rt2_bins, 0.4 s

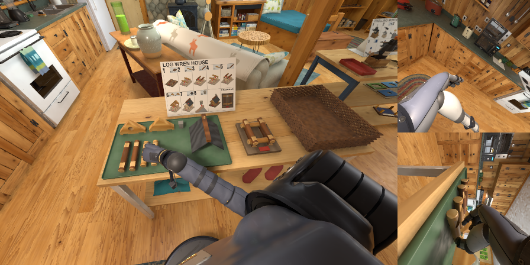R 575 -129 39, 73 -32 -60, 48 87 11, 19, tips 15 23 124, 15 71 126, 6 44 74, -10 40 66, -21 39 60. L 485 384 507, 89 -7 -45, 6 -96 28, 96, tips 15 12 123, 21 -106 124, 4 -106 125, -13 -107 122, -28 -104 102. Base. Head -36 48. Camera 133 -75 622, 53 -37 -76, -58 -81 -1

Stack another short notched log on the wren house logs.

0 128 128 117 128 128 128 206 128 128 128 128 128 128 128 128 128 128 128 128 128 128 128 128 128 128 128 128 128 0 128 128 128 128 128 128 128 128 128 128 128 128 128 128 128 128 128 128 128 128
